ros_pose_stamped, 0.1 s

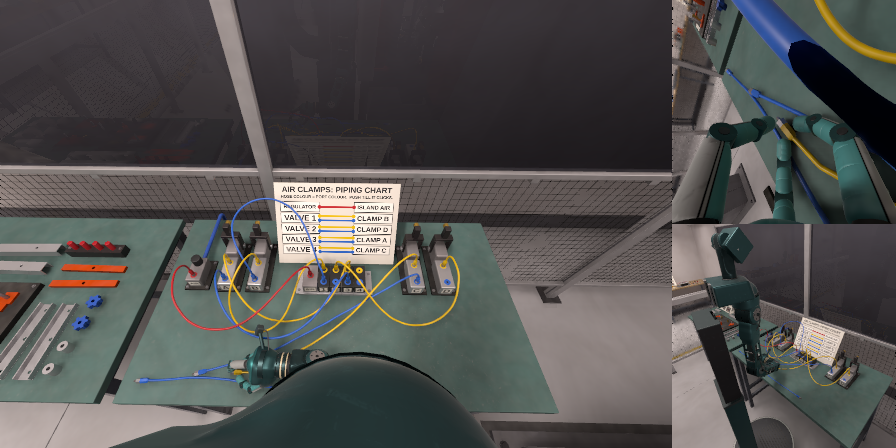R 197 317 23, -14 77 -62, 12 -61 -78, 25, tips 0 -21 153, 18 11 152, -18 10 152. Base. Head 13 51. Camera 104 15 868, 61 14 -78, 22 -97 0
pose: {position: {x: 0.1969, y: 0.3172, z: 0.0227}, orientation: {x: -0.896, y: -0.086, z: 0.037, w: 0.433}}
gripper: {position: 0.0253}
thumb: {thumb_x: 0.0000, thumb_y: -0.0210, thumb_z: 0.1526}
index: {index_x: 0.0184, index_y: 0.0106, index_z: 0.1521}
middle: {middle_x: -0.0178, middle_y: 0.0103, middle_z: 0.1524}
base: {forward: 0.0000, left: 0.0000, turn_left: 0.000}
head: {pan: 0.225, tilt: 0.889}

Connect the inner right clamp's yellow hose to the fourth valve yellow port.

pose: {position: {x: 0.1946, y: 0.3185, z: 0.0187}, orientation: {x: -0.896, y: -0.086, z: 0.039, w: 0.433}}
gripper: {position: 0.0325}
thumb: {thumb_x: 0.0000, thumb_y: -0.0209, thumb_z: 0.1526}
index: {index_x: 0.0203, index_y: 0.0115, index_z: 0.1527}
middle: {middle_x: -0.0258, middle_y: 0.0143, middle_z: 0.1544}
head: {pan: 0.227, tilt: 0.889}
